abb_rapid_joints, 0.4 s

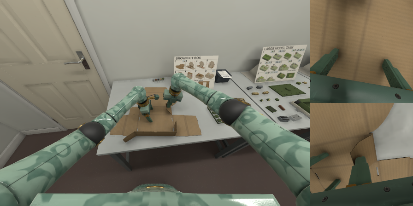R joints 69 10 -70 48 98 -93 62, 583 -92 863, -1 17 -99, -1 -99 -17, 0. L joints 51 2 -43 53 75 -96 -32, 543 27 817, -1 -31 -95, -100 2 0, 95. Torso joints 366. Base. Head 0 49. Camera 132 0 1400, 66 0 -75, 0 -100 0
T_ROB_R: MoveAbsJ [69.4,10.1,-70.5,47.9,97.7,-93.2,62.0], vmax, fine, tool0;
T_ROB_R: g_MoveTo 0.0;
T_ROB_L: MoveAbsJ [51.4,1.8,-43.3,53.1,75.3,-96.2,-31.7], vmax, fine, tool0;
T_ROB_L: g_MoveTo 95.0;
Set_torso [365.8];
Set_base [0.0,0.0,0.0];
Set_head [0.1,48.7];

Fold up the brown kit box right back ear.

T_ROB_R: MoveAbsJ [66.7,5.4,-67.8,38.2,96.3,-85.2,51.8], vmax, fine, tool0;
T_ROB_R: g_MoveTo 0.2;
T_ROB_L: MoveAbsJ [50.7,1.5,-43.9,51.4,73.6,-93.6,-33.6], vmax, fine, tool0;
T_ROB_L: g_MoveTo 96.0;
Set_torso [365.0];
Set_base [0.0,-0.1,0.0];
